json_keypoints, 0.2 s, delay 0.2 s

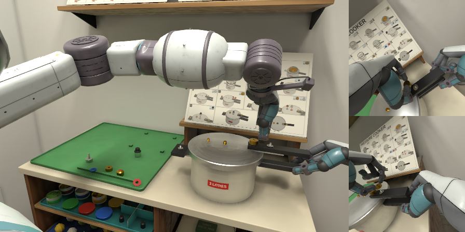R 827 -321 109, -21 80 -57, 97 25 0, 11, tips 23 36 153, 23 80 154, 9 55 78. L 817 -217 178, 0 1 -100, -99 -16 0, 7, tips 25 -37 134, 27 -75 136, 9 -55 78. Base. Camera 137 -352 455, 79 52 -32, 56 -83 1
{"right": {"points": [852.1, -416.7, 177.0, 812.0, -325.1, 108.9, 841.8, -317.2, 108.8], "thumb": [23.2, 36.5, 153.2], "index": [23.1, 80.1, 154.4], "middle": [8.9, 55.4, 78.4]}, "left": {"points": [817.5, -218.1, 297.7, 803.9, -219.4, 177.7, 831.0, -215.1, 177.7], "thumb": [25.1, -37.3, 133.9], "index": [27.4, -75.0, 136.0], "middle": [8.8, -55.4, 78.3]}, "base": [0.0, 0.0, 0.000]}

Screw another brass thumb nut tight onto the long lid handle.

{"right": {"points": [852.3, -416.6, 177.6, 817.3, -323.7, 109.5, 836.6, -318.6, 109.4], "thumb": [29.8, 67.5, 142.2], "index": [28.1, 50.7, 143.3], "middle": [8.9, 55.5, 78.3]}, "left": {"points": [808.0, -238.9, 301.3, 798.1, -239.7, 181.3, 817.9, -236.5, 181.3], "thumb": [24.7, -52.2, 126.9], "index": [29.5, -60.9, 128.4], "middle": [8.8, -54.6, 78.9]}, "base": [0.1, -0.1, 0.000]}
